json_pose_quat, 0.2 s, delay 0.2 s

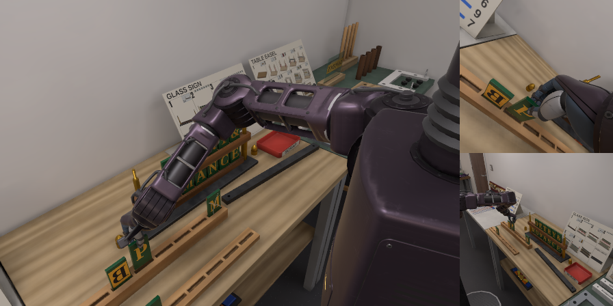R 541 -102 124, -1 1 -100, 94 -34 -1, 4, tips 13 31 105, 20 48 105, 6 47 106, -8 34 52, -17 33 47. Base. Camera 142 265 729, 32 -75 -58, -92 -38 -1
{"arm": {"position": [0.541, -0.102, 0.124], "rotation": [0.005, -0.820, -0.573, 0.002], "gripper": 0.004, "thumb": [0.013, 0.031, 0.105], "index": [0.020, 0.048, 0.105], "middle": [0.006, 0.047, 0.106], "ring": [-0.008, 0.034, 0.052], "little": [-0.017, 0.033, 0.047]}, "base": [0.000, 0.000, 0.000]}

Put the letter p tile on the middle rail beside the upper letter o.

{"arm": {"position": [0.546, -0.158, 0.175], "rotation": [0.005, -0.820, -0.573, 0.003], "gripper": 0.000, "thumb": [0.014, 0.044, 0.101], "index": [0.019, 0.044, 0.104], "middle": [0.005, 0.040, 0.102], "ring": [-0.008, 0.034, 0.049], "little": [-0.017, 0.033, 0.045]}}
